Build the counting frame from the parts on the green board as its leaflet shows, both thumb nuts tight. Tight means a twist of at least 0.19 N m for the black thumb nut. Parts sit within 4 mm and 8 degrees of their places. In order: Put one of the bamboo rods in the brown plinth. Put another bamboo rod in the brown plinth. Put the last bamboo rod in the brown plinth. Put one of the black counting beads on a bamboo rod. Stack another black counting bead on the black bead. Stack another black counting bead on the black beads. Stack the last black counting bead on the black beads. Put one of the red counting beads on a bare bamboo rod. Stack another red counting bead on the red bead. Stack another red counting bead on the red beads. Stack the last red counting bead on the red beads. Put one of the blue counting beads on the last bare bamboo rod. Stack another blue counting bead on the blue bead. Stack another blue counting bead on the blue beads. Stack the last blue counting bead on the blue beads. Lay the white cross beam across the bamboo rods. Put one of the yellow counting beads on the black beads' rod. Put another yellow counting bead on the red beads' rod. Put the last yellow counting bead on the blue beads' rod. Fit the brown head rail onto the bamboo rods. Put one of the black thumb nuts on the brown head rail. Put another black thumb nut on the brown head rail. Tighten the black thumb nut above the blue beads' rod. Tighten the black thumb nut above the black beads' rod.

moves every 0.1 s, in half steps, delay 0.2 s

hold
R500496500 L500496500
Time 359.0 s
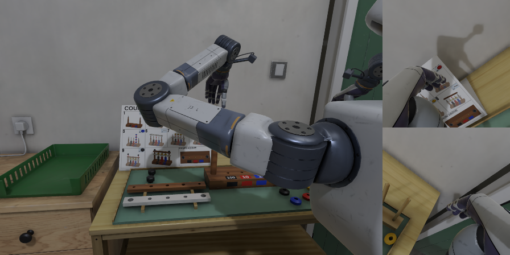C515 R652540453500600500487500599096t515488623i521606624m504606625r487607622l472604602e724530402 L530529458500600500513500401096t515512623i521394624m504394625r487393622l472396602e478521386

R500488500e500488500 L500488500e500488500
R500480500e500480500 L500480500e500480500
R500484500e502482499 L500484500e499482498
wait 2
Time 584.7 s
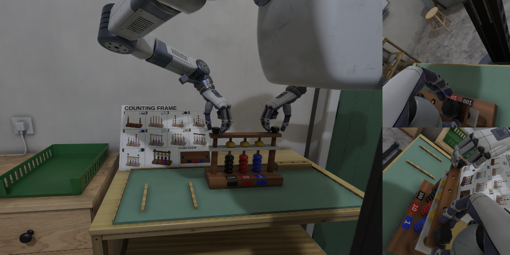C515 R580548437501600500401501486039t515520624i524574626m506574625r490540566l479539559e673474410 L524548430499600500415499552039t515480624i524426626m506426625r490460566l479460559e450474392

R499500498498406501500e437516539 L497500499502408499500e452476452
R500500500500408500500 L500500500502408499500e462456463
R501500502500418500500 L502500499500418500500
R500500500499430498500 L502500499499432498500
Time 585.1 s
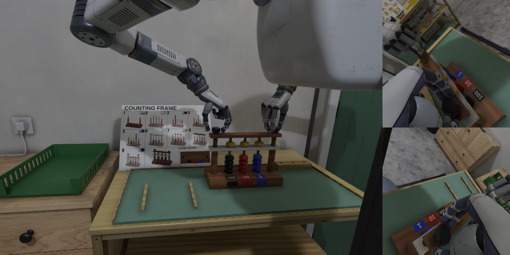C515 R580548437500600500424500435039t515520624i524574626m506574625r490540566l479539559e665477415 L523548430499600500400499499039t515480624i524426626m506426625r490460566l479461559e443472385

R501500502499436498500 L502500499499438498500e487496482
R500502500499436498500 L503500496500438500500e481534469
R500502500502430499500e442492523 L501500497500430500500e483574460
R499500498502424499500 L500500500502422499500e490596456
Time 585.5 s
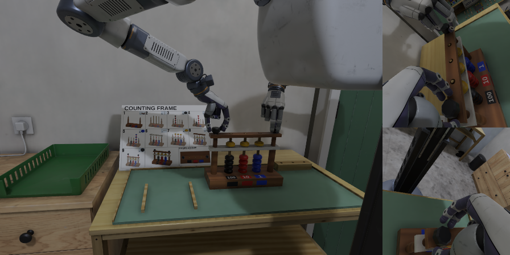C515 R580548437499600500464499407039t515520624i524574626m506574625r490540566l479539559e653478421 L524548429500600499412499453039t515480624i524426626m506426625r490460566l479461559e439466381

R498498501500416500500 L496500502503414501500e504596467
R500500500499406498500 L497500504501402502500
R501500502499394498500t500505500i499494500m501495500e431486518 L500498504501392502500t500495500i500506500m500505500
R501502502500388500500 L502498504503386501500
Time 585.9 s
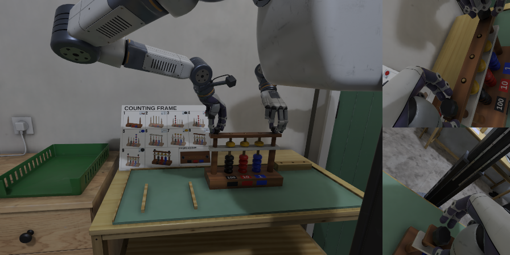C515 R580548437499600500527500404039t515520624i524574626m506574625r490540566l479539559e638476427 L524548429500600499458499409039t515480624i524426626m506427625r490460566l479461559e438486373

R500500500500398500500t500505500i500494500m500495500e454476511 L503500501501396502500i500506500m500505500
R500500500502438499500t500504500i500494500m500495500 L502500499501436502500t500496500i500506500m500505500
R500500500502476499500t500504500i500494500m500495500 L500500500499474503500t500496500i500506500m500505500
Rt500504500i500496500m500495500 L500502500499494503500t500496500m500505500
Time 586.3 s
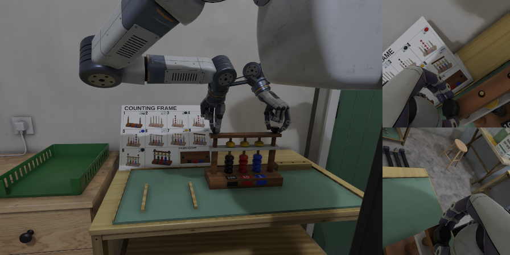C515 R580548437500600500580500439026t515525624i524567626m506567625r490540566l479539559e630472429 L524548430501600500522500402027t515475624i524434626m506433625r490460566l479461559e449498380

R499500498500512500500t501504499i500497499m500498499r500500499 L500502500499512503500t500498499i499503499m500501499
R498502501500552500500t501511497i499494498m500496498r500500497l500500498 L500504500498554501500t501491498i498506498m500504498r500500499l500499499
R498502501500592500500t502517495i498491497m499493497 L499504498498594501500t502485496i498508497m500507497r500500497l501500497e438444459
R500502500500612500500r500500497l501500497e552520488 L499502498500612500500t501483495i499509497m500507497l501499497
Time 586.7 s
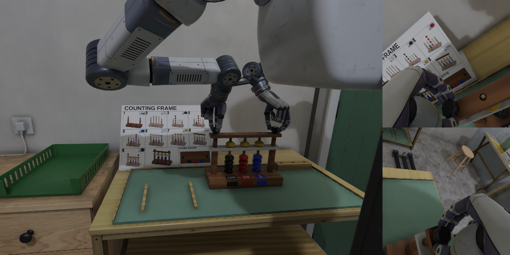C515 R580548437500600500577500436024t515526625i524565626m506565625r490540566l479539559e630472429 L524548430500600500517500402024t515475624i524436626m506435625r490460566l479461559e449498380

R500502500500612500500r500500497 L499502498499612498500t501483495m500507497r500500497
R500500500500600500500r500500497l501501498 L499500498499602498500t500484496r500500497l501500498e468422493
R500500500500590500500i499491497r500500497l500501498 L501500497500592496500l500500498e485402520
R500500500501580502500r500500497l500500498 L499500498500582496500m500508498r500500497l500500498e504392540
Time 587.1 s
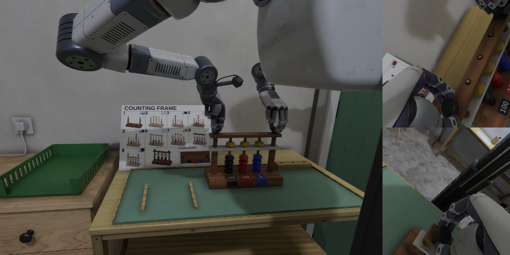C515 R580548437501600500514500401022t515528624i524565626m506565625r490540562l479540556e639476427 L524548429499600499447498415022t516472624i524436625m506435625r490460562l479460556e439486373

R500500500501572502500l500500498 L498500501499572498500t501486496m500507498l500500498
R500500500501564502500r500501497l500501498e555502476 L498500501500564500500t501485496r500499497l500499498
R499500498500562500500 L498500501500562500500t501487496i498507498l500499498
R499500498500568500500e556494473 L498500501500568500500t500485496i498508498r500499498
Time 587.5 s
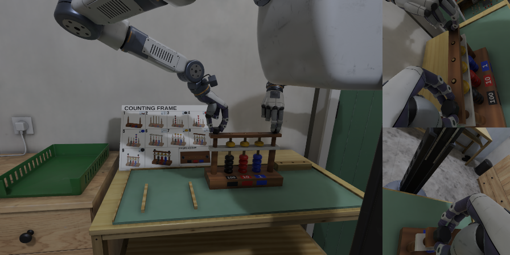C515 R580548437500600500461500408022t515528624i524564625m506565625r491540559l479540553e651478422 L524548429499600500411499455022t515473624i524437625m506435625r490460559l479460553e438468379

R500500500500578500500r499501499l500501498 L498500501499578498500t500487497r500499498l500499499
R500500500501586502500 L500500500499588498500t499484496i499510497m500508497l500499499
R500500500501592502500e565486460 L501500502499594498500r499499499e545524547
R500500500500594500500r500502499e555468467 L501500502500596500500r499498499
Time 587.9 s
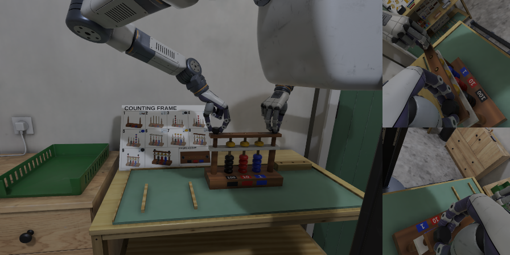C515 R580548437501600500417501445022t515528624i524564625m506564625r490542556l478542551e666477415 L524548429500600500401500510022t516473624i524436626m506435625r490459556l478459551e443471385

R500500500500590500500 L501500502500592500500
R500500500500582500500 L501500502500584500500
R500500500501574502500 L501500502498574501500e555502545
R499500498501572502500e523524473 L501500502498572501500
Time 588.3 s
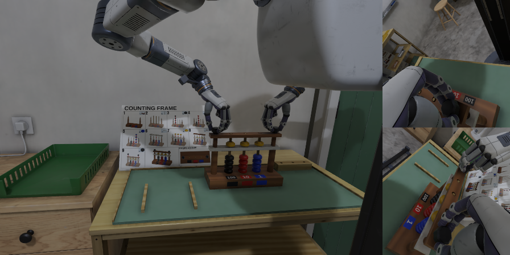C515 R580548437501600500400501496022t514528624i524564625m506565625r490543556l478542550e673472410 L524548429500600500421500561022t515473624i525437625m506435625r490457556l478458551e451473393

R499500498500574500500e524568462 L501500502501576502500
R500500500500578500500e516590459 L502500499501580502500
R500500500500586500500e500594464 L502500499501586502500
R501500502502596499500 L500500500501594502500
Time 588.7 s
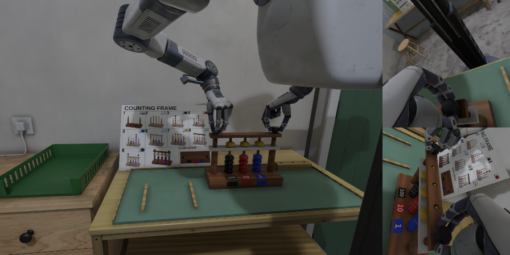C515 R580548436500600500414501550022t513528624i524564625m505565625r490543556l478542550e678481403 L524548429501600500467500594022t516473624i525437625m506435625r490457556l478458551e464473403

R501500502502608499500 L500500500501606502500
R501500502502616499500 L502500499501614502500e559482529
R501500502502608499500 L503500501499608503500
R500498500502572499500 L503500501499570503500
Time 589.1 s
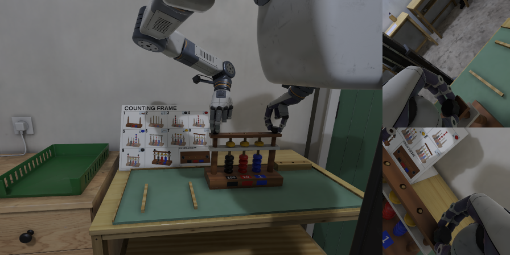C515 R580548437500600500466500594022t514527624i524564625m506565625r490543556l478542550e672496402 L524548430501600500535500594022t516473624i525437625m506436625r490457556l478458551e475471409

Rt502511497i499494498m500495498 L502498499t499488497i498506498m500505498
Rt501503499i500498499m500499499 L502498499501506502500t500497499i499502499m500502499
Rt500499500i500501500m500501500 L502498499t500502500i500499500m500499500
R502496499t500497500i500504500m500503500 Lt500504500i500497500m500497500
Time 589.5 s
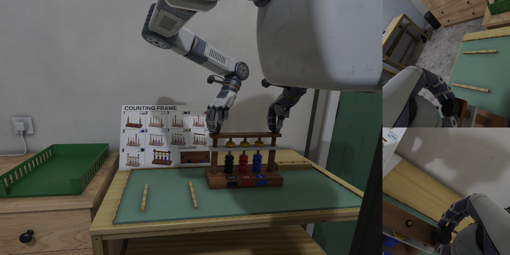C515 R580548437499600501497499600023t514527624i524564625m506565625r490543556l478542550e665503404 L524548430500600499562500579023t516473624i525436625m506435625r490457556l478458551e479469411

Rt501495500i500507500m500506500 Lt500505500i500494500m500495500
Rt501493500i500508500m500507500r500499502l500499501 L500498500t499507500i499491500m500493500r500501502l500500503
R500502500t501496500i499505500r500498506l501498505 Lt499504500i499493500r500502506l500501504
Rm501503500r500498504l501497505 Lt499501500i499497500r500501504l501502506
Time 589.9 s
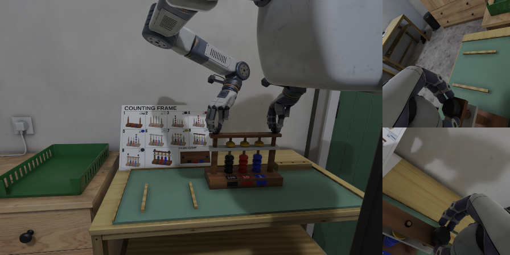C515 R580548437500600501497499600034t514521624i525571625m506571625r490543556l478542551e665503404 L524548429500600500562501578034t516479624i525429625m506429625r490457556l478458552e479469411

Rr500498506l501498506 Lr500501506l501501503
R500500500498490501500t500501500r500499505 L498500501500490500500i500501500r500501505
R500502500497452499500l500500503e540462492 L500502500500450500500l500500502
R501502502500410500500r500500502 L500502500500410500500
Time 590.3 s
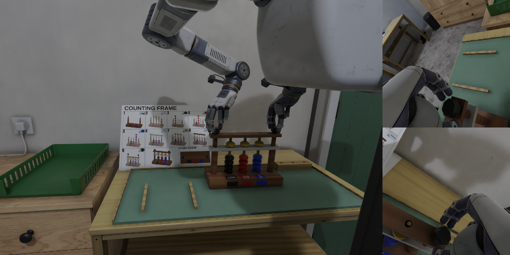C515 R580548437500600500495500600038t515520624i524573625m506574625r490540564l479539558e665502404 L524548430500600500561501579038t515480624i524426625m506427625r490459564l478460557e479469411

R502502499500390500500r500500501l500500501 L500502500500390500500r500500501e448516474
R502502499498388501500r500500501 L498502501500390500500
R499500498499398503500e533426504 L498500501500400500500
R498498501500408504500e514408524 L498500501502408499500l501501501
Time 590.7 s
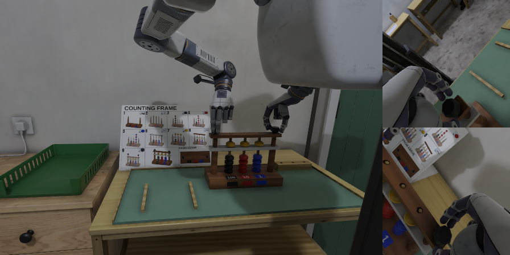C515 R580549436501600499442501581038t515520624i523573625m507574625r490540565l479539559e674493401 L524548430499600500507500600038t515480624i524427625m506427625r490460566l478460558e473472408

R501498502499416503500e496404538 L498500501502416499500
R502498504501424502500 L499500498501424497500e444502463
R502498504501428502500 L499500498499428498500
R501498502498428501500e475486526 L500500500500428500500
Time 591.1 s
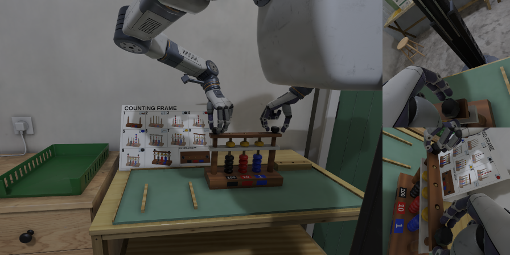C515 R580549436501600500405501531038t515520624i523573625m507574625r490540566l479539559e678477405 L524548430499600500447500585038t515480624i524427625m506427625r490460566l479461559e461474401

R501500502498418501500 L500500500500420500500e443492452
R498500501498410501500 L500500500502412499500
R497500499498404501500 L497500499502406499500
R497498499498404501500e437516539 L499500498502406499500e449472449
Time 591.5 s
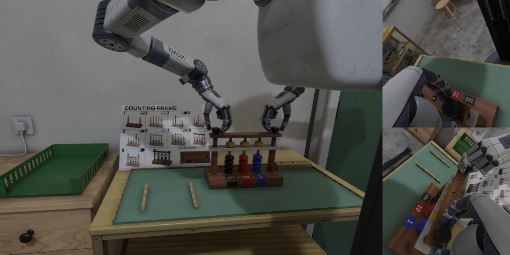C515 R580549437501600500402501479038t515521624i523573625m507574625r490540566l479539559e673473410 L524548430499600499411500546038t515480624i524427625m506427625r490460566l479461559e451474393

R499498498500408500500 L500498500502408499500e466452467
R500500500500420500500 L500498500502420499500
R501500502500432500500 L502498499502434499500
R501502502500440500500 L501500497500440500500e488492484
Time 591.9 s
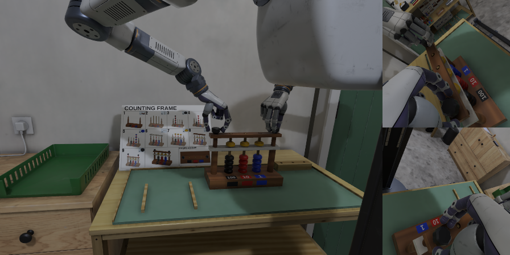C515 R580548436500600500435500424038t515521624i523573625m507574625r490540566l479539559e661476418 L523548430499600500401499483038t515480624i524427625m506427625r490460566l479461559e441468384

R501500502500440500500 L504500498499442498500e483528475
R500500500499434498500e445492524 L501502497499436498500e481566460
R498500501501428497500 L500500500500428500500e486590458
R498500501502422499500 L496500502501418502500e498598463
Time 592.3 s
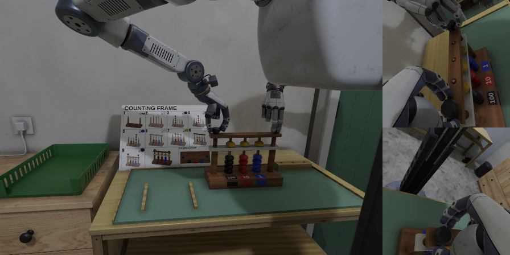C515 R580548437499600500479500402038t515521624i523573625m507574625r490540566l479539559e648477424 L524548429500600499420499440038t515480624i524427625m506426625r490460566l479461559e437469378

R500500500500412500500 L497500504501408502500
R502500499500398500500t500504500i500496500m500496500 L499500503503394501500t500496500i500505500m500505500
R500500500500388500500m500495500e436484515 L502498504503388501500t500495500
R500500500499388498500t500504500i500496500m500495500 L503500501501388502500i500505500m500505500
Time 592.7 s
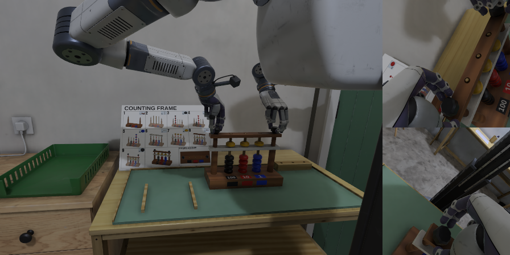C515 R580548437499600500538500408036t515521624i523572625m507573625r490540566l479539559e636475427 L523548429500600499470499405036t515479624i524428626m506428625r490460566l479461559e439487374

R498500501501424497500t500503500i500496500m500495500 L503500501501422502500t500496500i500505500m500505500
R500502500502468499500t500503500i500496500m500495500 L502500499501464502500t500496500i500505500m500505500
R500500500t500503500i500496500m500495500 Lt500496500i500506500m500505500
R500500500500504500500t500499500i500501500m500499500 L500502500499504503500t501498499i500502499m500501499
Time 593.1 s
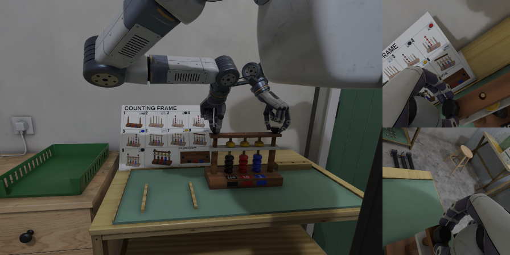C515 R580548437500600500580500441026t515526624i524567625m507567625r490540566l479539559e629472429 L524548430501600500524500403025t515474624i524434626m506434626r490460566l479461559e449497380

R500500500500540500500t501506499i500498500m500498499r500500499e513502498 L500502500498542501500t501492498i499504498m500504498r500500499l500500499
R500502500500582500500t501513497i499495499m499495498r500500497l500500498 L500502500498584501500t502485496i498507498m500507497r500500497l501500497
R501500502500608500500t502517496i499492498m499492497l501500497 L499502498500608500500t501483495i498508498m500508497e437434457
R500500500500614500500r500500497 L499500498500614500500r500500497l501499497
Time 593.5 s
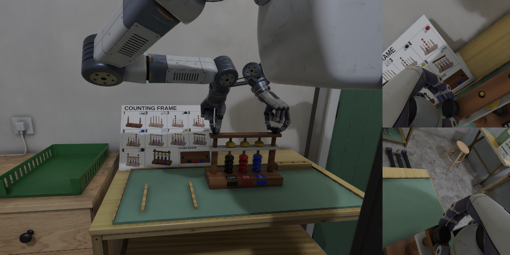C515 R580548437500600500563500422024t515527624i524566625m506566625r490540565l479539559e632473429 L524548430500600499498499400023t516473624i524436625m506435625r490460565l479461558e444493378

R502500499500604500500i499492498m500492497r500500497l501501497e565514482 L499500498499604498500i499509497r500500497
R502500499500594500500t502512497r500500497 L501500497499596498500l500500498e482418509
R500500500500584500500t502513496i499493498r500500497l500500498 L501500497499586498500r500500497l500500498e500398536
R500500500501572502500t503515496i499492498m500492497r500500497l500500498 L500500500499574498500e514400547
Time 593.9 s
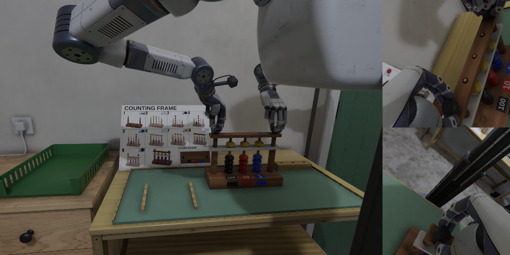C515 R580548437501600500503500400022t514528624i524565625m506565625r490540561l479539555e641476426 L524548429499600499438499421022t515472624i524436625m506435625r490460561l479460555e437482374

R502500499501564502500t502514496i499493498l500500498 L498500501499562498500i499508498m499508497r500499497l500499498
R502500499501560502500t502511497i499494498m500494498r500501498l500501498e553500477 L498500501500558500500
R499500498500560500500t502512497 L498500501500560500500
R500500500500568500500t503514496i499494498m500493497l500501499e559494469 L498500501500572500500r500499498l500499499
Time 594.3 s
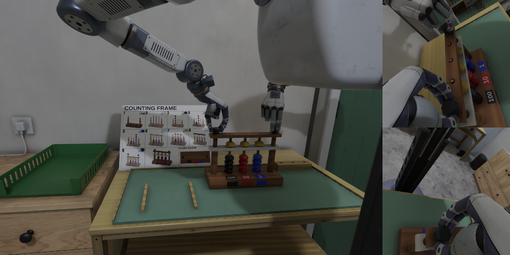C515 R580548437500600500454500411022t514528624i524565625m506565625r490540558l479540553e653477422 L524548429499600500408499460022t515472624i524436625m506435625r490459558l478460553e439465381

R500500500500580500500t503516496i498493498m500492497r499501499l500501499 L500500500499584498500
R500500500501588502500t503514497i498494499m500493498e566484462 L501500502499590498500e537528540
R500500500501594502500t503516496i498493498m500492497r500501499l500501499 L501500502499596498500t500485496i498509497r500498499
R502500499502594499500t503517495i499492498r500501499e551464468 L501498502500596500500
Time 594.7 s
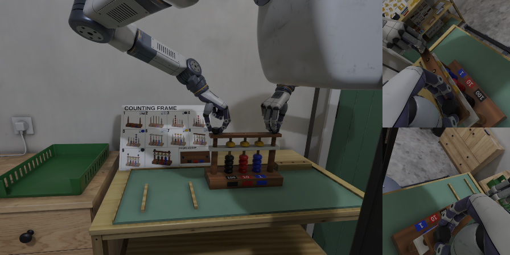C515 R580549437501600500413500451022t515527624i524565625m506564625r490541557l478541551e667476414 L524548429500600500402500518022t516472624i524435625m506435625r490458556l478459551e444470387

R500500500500586500500r500502499 L500500500498588501500
R500500500500576500500 L500500500498576501500e557502548
R499500498501568502500e522502481 L500498500500568500500
R498500496500568500500t502511497i499495498m499494498e524542471 L500498500501570502500
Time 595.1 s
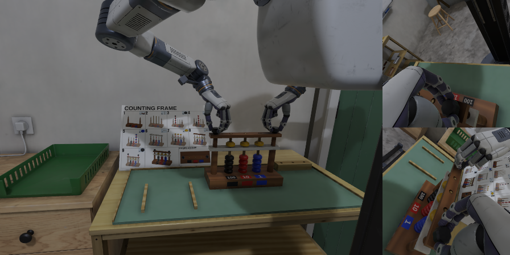C515 R580549437501600500400501503022t515528624i524565625m507564625r490543556l478542551e674471410 L524548429501600500425501566022t515473624i524436625m505435625r490457556l478458551e452473394

R498500496500576500500t502512497i499494499e521578461 L500500500501576502500
R500500500500580500500t503515496e511594459 L501500502501580502500
R500500500502590499500t504517495i499493498m500492497 L500498500501590502500
R501500502502602499500 L500498500501602502500
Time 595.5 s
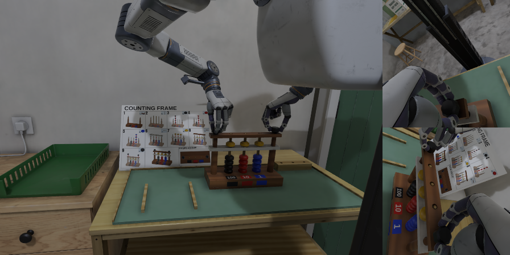C515 R580549436501600499413501549022t514527624i524565625m506564625r490543556l478542551e678477405 L524548430501600500465500594022t515473624i524436625m505435625r490457556l478458551e462472402

R499500503502612499500 L500500500501610502500e565488533
R499500503502616499500i498492498 L501500502501614502500
R498498501502596499500 L500498500499594503500t499484496m501507498l500500499
R498498501502552499500 L500498500499552503500e526486512
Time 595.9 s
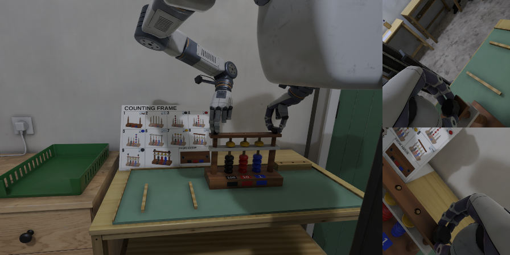C515 R580549437500600500474500597022t515527624i524564625m506564625r490543556l478542551e670496403 L524548429501600500543500590022t515473624i524436625m505435625r490457556l478458551e476470409

Rt502509498i499496499m500496499 L500498500501518502500t499492498i499504499m500504499
Rt501500500i501500500m500499500 Lt501500500i500499500m499501500l500500501
R500496500t500498500i500502500m500502500 L500496500t501502500i500498500m499498499
Rt500496500i500504500m500504500 Lt501504500i500496500m500496499
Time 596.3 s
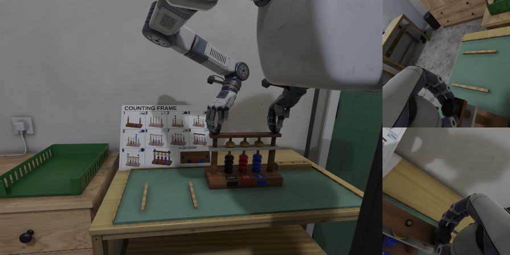C515 R580548437499600501497499600023t514527624i524565625m506564625r490543556l478542551e665501405 L524548430500600500562500578023t515473624i524435625m506435625r490457556l478458551e479468411

Rt500494500i500507500m500508500r500499502l500499501 Lt500506500i500493500m500493500r500501502l500500501
Rt501494500m500507500r500496504l501498505 L500500500t500505500r500502506l501502505
Rt501497500i500504500r500499505l500499504 Lr500501504l501501504
R500502500499496498500r500499503l501498504 L500502500500492500500t500501500m501499500r500503504l501503504
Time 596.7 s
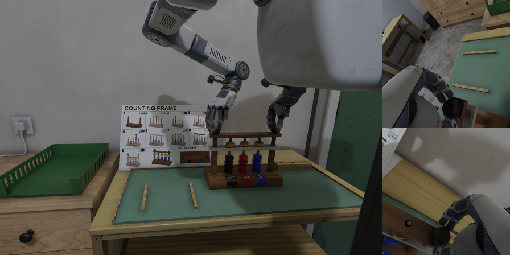C515 R580548437500600500497500600036t515520624i524572625m506572626r490542558l478541552e665501405 L524548430500600500562500578036t515479624i524428625m506428625r490458558l478459553e479468411

R500502500499464498500t500501500r500501504l500499504 L500502500500456500500r500502504l501501503
R500502500500426500500l501499504 L500502500500418500500
R502502499498406501500r500501503 L500502500500394500500e454522478
R502502499498400501500r500500502 L499502498500388500500r500500502l500500502
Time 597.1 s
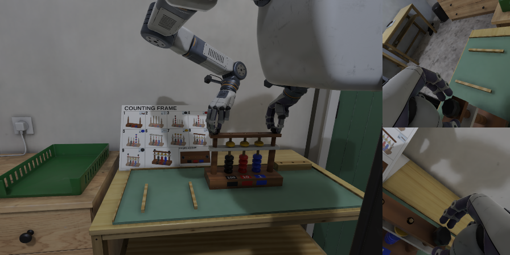C515 R580548437501600500473500596038t515520624i524573625m506573625r490541563l478539558e670497403 L524548430500600500538500592038t515480624i524427625m507427625r490460564l479461558e476470409

R502502499498400501500l500500501 L497502499500388500500e431512462
R500500500499400503500r500499501e526430507 L497502499499388498500
R500498500499408503500r500499501 L498500501499398498500r500499501
R502498504499416503500 L500498500500406500500e433500453
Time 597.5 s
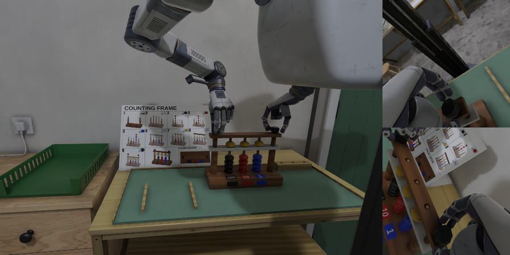C515 R580549436502600499423502564038t515520624i524573625m506573625r490541565l479539559e677488401 L524549429499600500472500596038t515480624i524427625m507427625r490460566l479461560e467473405

R501500502499422503500 L502498499502412499500
R501498502499422503500 L502498499502410499500e437490448
R500498500499420503500 L500500500502410499500
R498498501501414502500 L498500501502404499500e442480444
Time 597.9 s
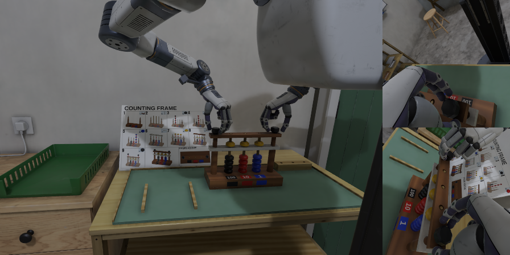C515 R580549437501600500400501506038t515520624i524573625m506573625r490540566l479539560e676478406 L524549430499600499415500553038t515480624i524427625m507427625r490460566l479461560e451473393

R497500499500410500500 L499500498502400499500
R498500501498420501500 L499500498502410499500e466452467
R500500500498436501500 L502498499502428499500
R503500501500448500500 L502498499502440499500
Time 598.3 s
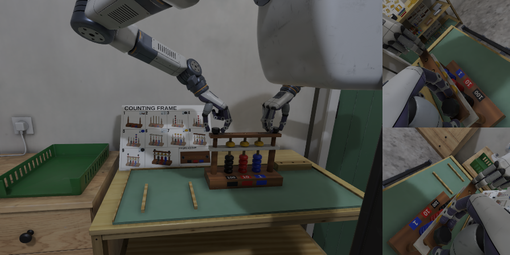C515 R580549437500600500411500455038t515520624i524573625m506573625r490540566l479539560e670480411 L523549430499600499400499496038t515480624i524427625m507427625r490460566l479461560e443470385

R503500501500450500500e459498526 L504500498500444500500e489488486
R501500502500448500500 L503500496499444498500e482530473
R497500499499446498500 L501500497499440498500e477562462
R497500499501446497500 L497500499502438499500e483578460
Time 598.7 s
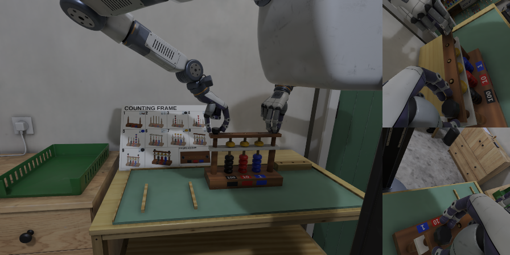C515 R580548437499600500437499422038t515520624i524573625m506573625r490540566l479539560e660481417 L524549429499600499413499451038t515480624i524427625m507427625r490460566l479461560e439464381

R498500501502442499500 L498500501503432501500e493590463
R501500502500428500500 L499500503501416502500
R502502499500412500500e428486530 L501500502501400502500
R500500500499404498500 L502498504503390501500
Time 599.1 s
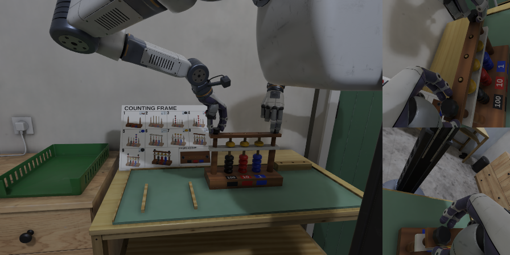C515 R580548437500600500468500405038t515520624i524573625m506573625r490540566l479539560e653481421 L524549429500600499438499421038t515480624i524427625m507427625r490460566l479461560e437476375

R498500501499402498500t500505500i500495500m500495500e429482523 L500500504503386501500t500495500i500505500m500505500
R498500501499402498500 L501500502501386502500
R500500500500410500500i500495500m500495500e452478515 L502500499501396502500i500505500m500505500
R502500499500442500500t500504500i500495500m500495500 L504500498499434503500t500496500i500505500m500505500
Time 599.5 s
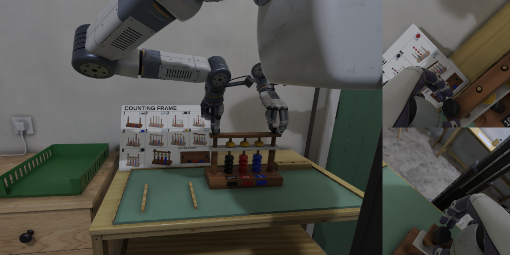C515 R580548437500600500541500409031t515524624i524569625m506570625r490540566l479539560e636478427 L523548430501600500519500402031t515477624i524431625m507431625r490460566l479461560e448494381

Ri500495500m500495500 Li500505500m500505500
Rt500499500i500494500m500495500 L500500500499494503500t500496500i500505500m500505500
R498500501502510499500t500501500i500499500m500499500 L500502500500508500500t500499500i500501500m500501500
R498500501502548499500t501514497i499494498m500494497r500500499l500500499 L502502499500546500500t501486497i499506498m499506497r500500498l500500498
